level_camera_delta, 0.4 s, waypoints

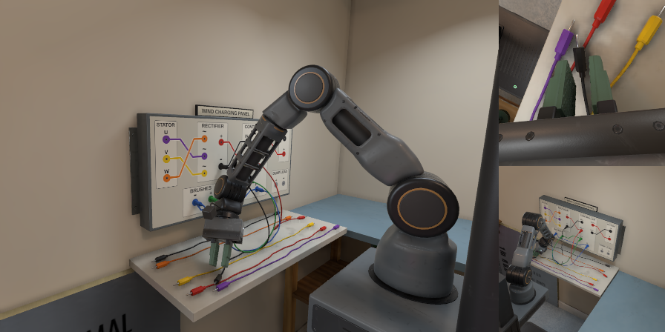R -65 332 635, -9 83 -55, -99 0 15, 18. Base. Camera 378, 0 15 99, 100 -3 0

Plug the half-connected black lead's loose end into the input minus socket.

R499523492502504500500 B500500500
